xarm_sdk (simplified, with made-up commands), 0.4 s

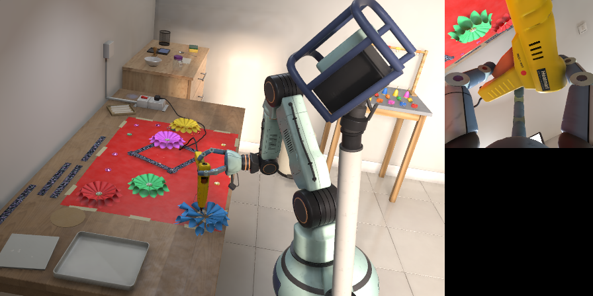R 356 -273 930, 98 19 -10, 0 49 87, 76, tips 0 -52 146, 63 35 147, -13 8 145. Base. Camera 218 1137 1722, 4 -89 -45, -99 -11 13
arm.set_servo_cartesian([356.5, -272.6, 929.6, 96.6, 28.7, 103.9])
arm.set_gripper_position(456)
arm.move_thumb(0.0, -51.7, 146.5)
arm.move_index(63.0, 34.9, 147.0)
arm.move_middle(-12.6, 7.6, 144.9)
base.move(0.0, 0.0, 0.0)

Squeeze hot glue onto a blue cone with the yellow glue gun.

arm.set_servo_cartesian([355.6, -277.2, 930.3, 96.4, 28.6, 103.8])
arm.set_gripper_position(336)
arm.move_thumb(0.0, -22.7, 140.4)
arm.move_index(30.0, 15.9, 148.0)
arm.move_middle(7.9, -8.8, 129.1)
